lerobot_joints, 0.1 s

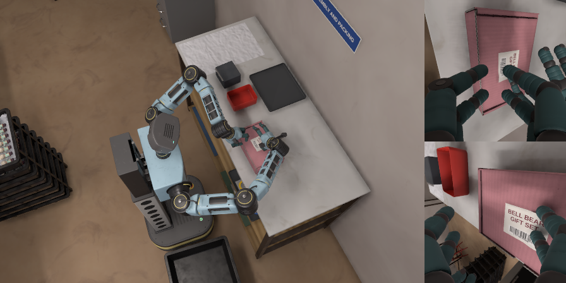R joints 104 27 -105 73 -37 60 -66, 549 12 919, -5 70 -71, 13 -70 -70, 100, tips 19 -58 131, 19 58 131, -19 57 131, -19 -57 131. L joints 121 21 -97 114 -93 87 98, 440 15 953, 51 5 -86, 85 8 52, 17, tips 18 17 131, 19 -16 131, -19 -17 131, -19 17 131. Torso joints 543. Base. Camera 89 -712 2519, 12 44 -89, 95 -32 -3
{"right_j1.pos": 104.4, "right_j2.pos": 26.6, "right_j3.pos": -104.6, "right_j4.pos": 72.8, "right_j5.pos": -37.0, "right_j6.pos": 60.1, "right_j7.pos": -66.5, "right_grip.pos": 90, "right_thumb_x.pos": 18.8, "right_thumb_y.pos": -58.1, "right_thumb_z.pos": 130.9, "right_index_x.pos": 18.6, "right_index_y.pos": 58.3, "right_index_z.pos": 130.9, "right_middle_x.pos": -18.6, "right_middle_y.pos": 56.6, "right_middle_z.pos": 131.3, "right_ring_x.pos": -18.6, "right_ring_y.pos": -57.3, "right_ring_z.pos": 131.4, "left_j1.pos": 120.8, "left_j2.pos": 21.0, "left_j3.pos": -96.5, "left_j4.pos": 114.3, "left_j5.pos": -92.7, "left_j6.pos": 86.8, "left_j7.pos": 97.9, "left_grip.pos": 15, "left_thumb_x.pos": 18.4, "left_thumb_y.pos": 16.7, "left_thumb_z.pos": 130.8, "left_index_x.pos": 18.6, "left_index_y.pos": -16.5, "left_index_z.pos": 131.0, "left_middle_x.pos": -18.6, "left_middle_y.pos": -16.6, "left_middle_z.pos": 130.8, "left_ring_x.pos": -18.6, "left_ring_y.pos": 16.6, "left_ring_z.pos": 130.7, "t1.pos": 542.9, "forward.pos": 0.0, "left.pos": 0.0, "turn_left.pos": 0.0}

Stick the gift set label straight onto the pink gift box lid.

{"right_j1.pos": 103.7, "right_j2.pos": 26.9, "right_j3.pos": -104.5, "right_j4.pos": 72.9, "right_j5.pos": -37.0, "right_j6.pos": 59.5, "right_j7.pos": -67.2, "right_grip.pos": 90, "right_thumb_x.pos": 18.8, "right_thumb_y.pos": -58.2, "right_thumb_z.pos": 131.5, "right_index_x.pos": 18.6, "right_index_y.pos": 58.7, "right_index_z.pos": 130.5, "right_middle_x.pos": -18.6, "right_middle_y.pos": 76.3, "right_middle_z.pos": 124.4, "right_ring_x.pos": -18.6, "right_ring_y.pos": -57.7, "right_ring_z.pos": 131.3, "left_j1.pos": 122.2, "left_j2.pos": 21.8, "left_j3.pos": -94.8, "left_j4.pos": 114.2, "left_j5.pos": -90.4, "left_j6.pos": 88.5, "left_j7.pos": 96.8, "left_grip.pos": 15, "left_thumb_x.pos": 18.3, "left_thumb_y.pos": 17.0, "left_thumb_z.pos": 130.8, "left_index_x.pos": 18.6, "left_index_y.pos": -17.0, "left_index_z.pos": 131.0, "left_middle_x.pos": -18.6, "left_middle_y.pos": -16.7, "left_middle_z.pos": 130.8, "left_ring_x.pos": -18.6, "left_ring_y.pos": 16.8, "left_ring_z.pos": 130.6, "t1.pos": 542.4, "forward.pos": 0.1, "left.pos": -0.1, "turn_left.pos": 0.0}
